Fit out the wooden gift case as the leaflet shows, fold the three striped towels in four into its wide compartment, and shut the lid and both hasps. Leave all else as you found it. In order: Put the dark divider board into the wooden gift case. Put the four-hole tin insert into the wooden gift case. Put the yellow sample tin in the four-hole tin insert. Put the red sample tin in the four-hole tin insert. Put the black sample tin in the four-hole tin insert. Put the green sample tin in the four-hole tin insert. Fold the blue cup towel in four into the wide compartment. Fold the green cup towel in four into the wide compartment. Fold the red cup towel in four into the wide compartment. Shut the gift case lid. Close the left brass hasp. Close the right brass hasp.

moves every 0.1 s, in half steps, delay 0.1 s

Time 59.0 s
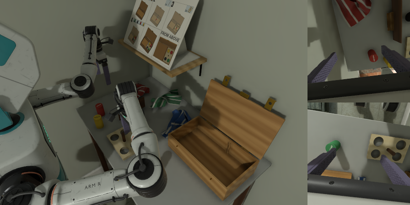C539 R472667391500600500441500581128e491611319 L419656498500600500559500419128e418620430

hold
L502498500
L506492504502502498500
L513482507506504494500
L521470513509506487500e500490498
L531456516513508483500e498492504
L537442518515510481500e498484500
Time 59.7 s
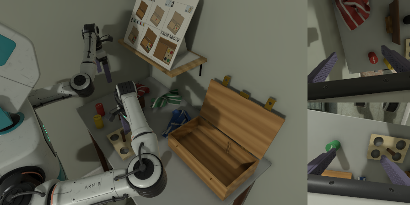C539 R472667391500600500441500581128e491610319 L422652500505600504556500417128e418619430

L545428519519512477500e496478504
L551408521524516472500e496476502
L555392518528518468500e496474500
L557372512534520466500e496468500
L556354504538520465500e494468502
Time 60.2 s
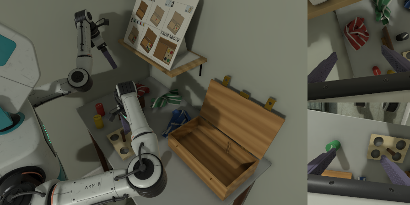C539 R472667391500600500441500581128e491610319 L435630505529593522545506411128e417613431

L554336496540522465500e492466501
L549318485544522463500e490460503
L542304469548520463500e488460505
L535298450548518465500e485462509
L528306436546516467500e484464507
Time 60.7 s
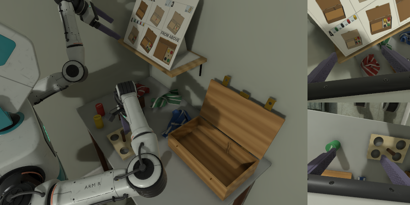C539 R472667391500600500441500581128e491610319 L449583502562564545533530411128e414602432

L523322424542512469500e485466509
L520340414536510472500e483470513
L522360404532510474500e481472515
L523382396529510478500e481472513
L529404392525512484500e479474513
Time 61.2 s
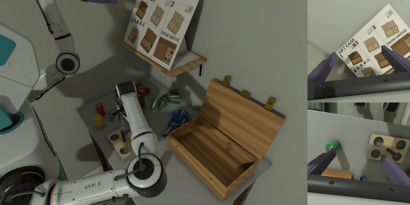C539 R472667391500600500441500581128e491611319 L455536480579526555535554423128e409592434

L535428389523514488500e479474515
L539452393520514493500e479476515
L543474399514514497500e477476516
L544496409510512501500e477478516
L545516423506510506500e477480516
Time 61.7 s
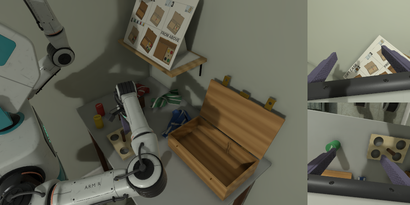C539 R472667391500600500441500581128e491610319 L465518451586509549532566432128e403584438

L548532439503508510500e477480514
L547544455497506512500e477480514
L542552469493504513500e477482514
L537560482491502513500e477484516
L534562494489498513500e477486514
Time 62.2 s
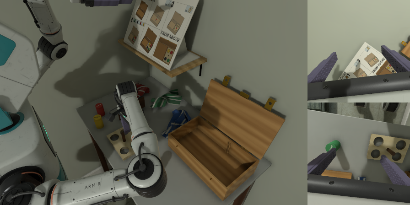C539 R472667391500600500441500581128e491610319 L478527435588516545522569431128e397579441

L528562506487496513500e479486511
L523560513485494513500e481488509
L517556517485494511500e481488509
L511552519487494511500e483490509
L507548522487492509500e484492507
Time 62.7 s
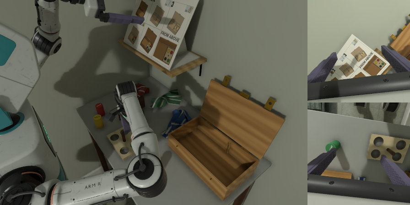C539 R472667391500600500441500581128e491611319 L485544437583532546519563424128e391575444

L505540522486492507500e486492505
L503534520488492507500e490492503
L501528516490494505500e492494505
L501520512492496503500e494496504
L501512508496498502500e496498500
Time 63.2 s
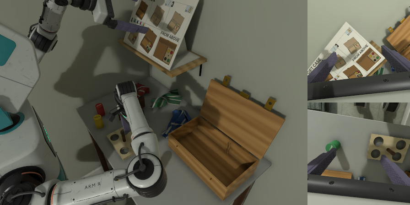C539 R472667391500600500441500581128e491610319 L487555442577542548521555419128e388573445

L500506504498498502500e498498498
hold
hold
hold
L500502500
L496506500498500502500
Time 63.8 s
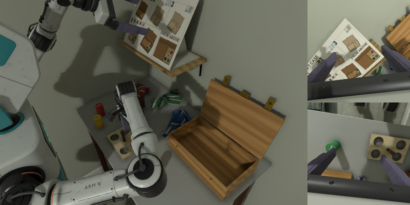C539 R472667391500600500441500581128e491611319 L487557443576544548521553418128e387573445

L488514505494496506500e490492501
L476524508491494511500e482484499
L464534508487490515500e472480500
L453544511483486517500e468478502
L439550514477484522500e460476503
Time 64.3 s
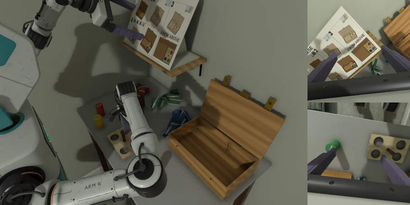C539 R472667391500600500441500581128e491611319 L481563445568554549522548415128e383570445

L425556517474480524500e454472499
L413554518470476526500e450472497
L405552516466472526500e450472497
L398548511464470524500e448476497
L396544505464470524500e448478497
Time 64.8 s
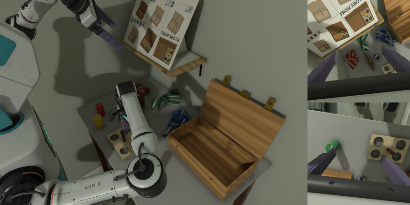C539 R472667391500600500441500581128e491611319 L458578449544580542533529410128e370563446

L400534499463470522500e450482495
L407526492463472520500e454484495
L417518487465476518500e460488497
L431512487471480514500e466492498
L447508487477484512500e472494498
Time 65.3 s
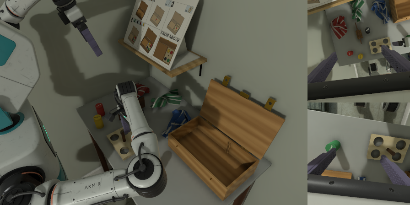C539 R472667391500600500441500581128e491610319 L432585447520596520553507415128e356558445

L463504488483488509500e482496497
L480500493490494505500e490498499
L492500499496498502500
hold
hold
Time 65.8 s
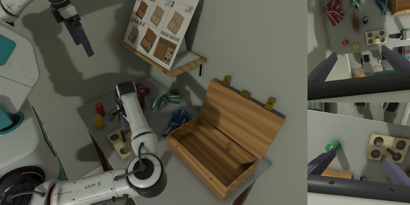C539 R472667391500600500441500581128e491611319 L425586445514598510559500419128e351557445

hold
R500498500
R500490500e500490500 L500490500e500490500
R500474500e500474500 L500474500e500474500
R500460500e500460500 L500458498e500462498
R500454500e500458500 L500454498e502458498
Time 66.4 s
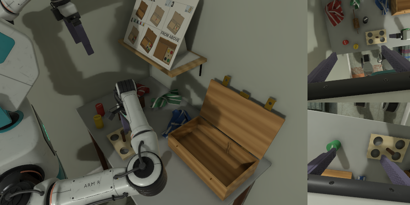C539 R472664391500600500441500581128e491608319 L425583446514599510559500419128e351555445

R500458500e500460500 L500458500e500458500
R500468500e500464500 L500468502e496462502
R500484500e500480500 L500484500e496478502
hold
hold
